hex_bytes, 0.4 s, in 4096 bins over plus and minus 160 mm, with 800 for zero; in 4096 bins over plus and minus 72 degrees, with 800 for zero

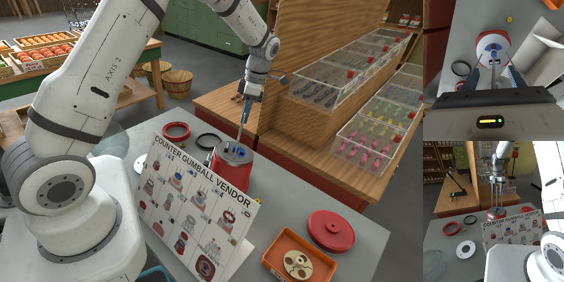R 122 416 663, -15 99 -8, -19 -11 -98, 65. Base. Camera 722, 1 63 78, 100 -2 0

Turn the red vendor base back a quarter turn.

7638A285F85784A80C4C5800800800
